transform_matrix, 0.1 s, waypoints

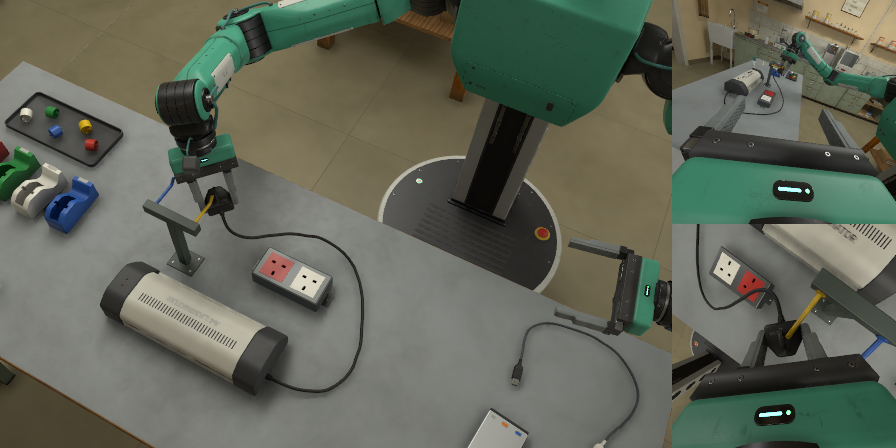R 657 -399 146, 18 31 -93, 71 -70 -10, 49. L 575 210 261, 14 -99 -7, -98 -15 13, 110. Camera 1177 79 1141, -49 -22 -84, -46 89 4
right matrix: 0.685 0.706 0.179 0.657 0.642 -0.701 0.311 -0.399 0.345 -0.098 -0.933 0.146; gripper: 0.049
left matrix: 0.137 -0.980 0.144 0.575 -0.051 -0.153 -0.987 0.210 0.989 0.128 -0.071 0.261; gripper: 0.110

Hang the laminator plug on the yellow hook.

right matrix: 0.685 0.706 0.181 0.668 0.641 -0.702 0.311 -0.399 0.347 -0.097 -0.933 0.146; gripper: 0.039
left matrix: 0.136 -0.980 0.144 0.574 -0.051 -0.153 -0.987 0.210 0.989 0.127 -0.070 0.261
